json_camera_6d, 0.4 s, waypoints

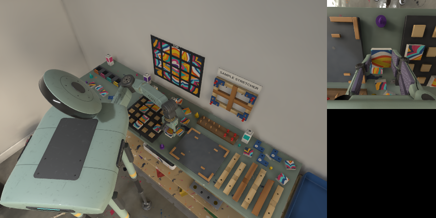R 43 145 1290, 4 64 77, -78 -46 43, 49. Base. Camera 1162, -4 -64 -77
{"arm": {"position": [0.043, 0.145, 1.290], "rotation": [-0.629, 0.616, -0.475, -0.776, -0.463, 0.428], "gripper": 0.049}, "base": [0.000, 0.000, 0.000]}

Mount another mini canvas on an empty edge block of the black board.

{"arm": {"position": [0.027, 0.090, 1.325], "rotation": [-0.205, 0.758, -0.619, -0.978, -0.132, 0.163], "gripper": 0.042}, "base": [0.000, 0.000, 0.000]}
